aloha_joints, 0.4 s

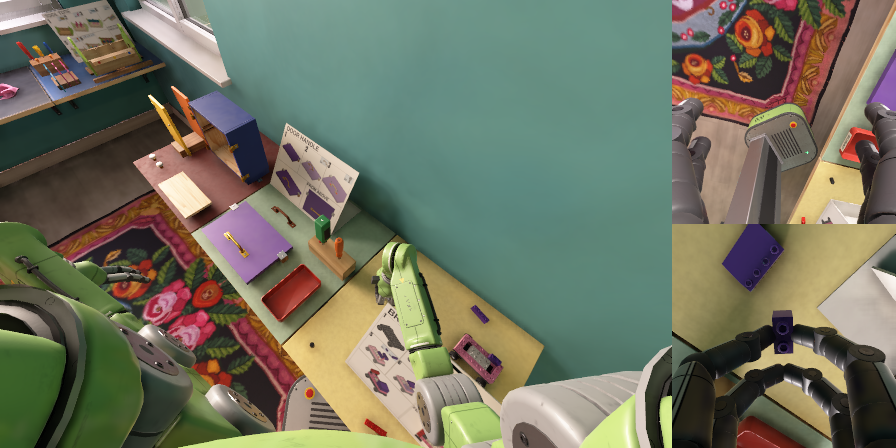R joints -11 -15 31 75 145 111 -29, 416 -124 110, 0 2 -100, -100 -8 0, 9, tips 18 -13 145, 18 12 145, -18 4 143, -18 -5 143. L joints 62 -23 86 47 56 -143 148, 269 551 327, 0 0 -100, 90 -44 0, 126, tips 18 74 147, 18 -74 147, -18 -74 147, -18 74 147. Torso joints 835. Base. Camera 103 7 955, 56 4 -82, 8 -100 0
[1.082, -0.396, 1.499, 0.823, 0.984, -2.497, 2.586, 1.00, 0.018, 0.074, 0.147, 0.018, -0.074, 0.147, -0.018, -0.074, 0.147, -0.018, 0.074, 0.147, -0.200, -0.270, 0.549, 1.310, 2.531, 1.933, -0.503, 0.07, 0.018, -0.013, 0.145, 0.018, 0.012, 0.145, -0.018, 0.004, 0.143, -0.018, -0.005, 0.143, 0.835, 0.000, 0.000, 0.000]

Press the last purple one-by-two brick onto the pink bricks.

[1.082, -0.397, 1.500, 0.824, 0.983, -2.497, 2.586, 1.00, 0.018, 0.074, 0.147, 0.018, -0.074, 0.147, -0.018, -0.074, 0.147, -0.018, 0.074, 0.147, 0.094, -0.146, 0.552, 1.197, 2.515, 1.952, -0.679, 0.00, 0.018, 0.011, 0.132, 0.018, -0.024, 0.123, -0.018, -0.026, 0.122, -0.018, 0.025, 0.123, 0.835, 0.000, 0.000, 0.000]
